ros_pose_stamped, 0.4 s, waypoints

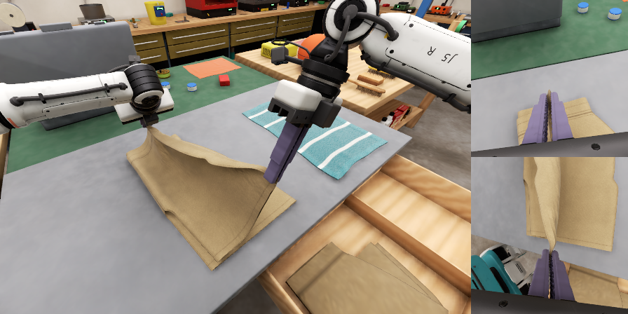R 420 -39 1033, -26 28 -92, 61 -69 -39, 4. L 659 338 972, 54 44 -72, 63 -78 0, 7. Base. Head 6 43. Camera 152 8 1323, 73 7 -68, 10 -100 0
right_pose: {position: {x: 0.4202, y: -0.0391, z: 1.0328}, orientation: {x: -0.916, y: -0.349, z: 0.075, w: 0.183}}
right_gripper: {position: 0.0037}
left_pose: {position: {x: 0.6592, y: 0.3385, z: 0.9719}, orientation: {x: -0.873, y: -0.310, z: -0.354, w: 0.126}}
left_gripper: {position: 0.0071}
base: {forward: 0.0000, left: 0.0000, turn_left: 0.000}
head: {pan: 0.098, tilt: 0.750}

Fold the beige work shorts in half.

right_pose: {position: {x: 0.4537, y: -0.0768, z: 0.9660}, orientation: {x: -0.896, y: -0.343, z: 0.104, w: 0.261}}
right_gripper: {position: 0.0000}
left_pose: {position: {x: 0.6813, y: 0.3174, z: 0.9326}, orientation: {x: -0.872, y: -0.332, z: -0.337, w: 0.126}}
left_gripper: {position: 0.0047}
head: {pan: 0.100, tilt: 0.750}
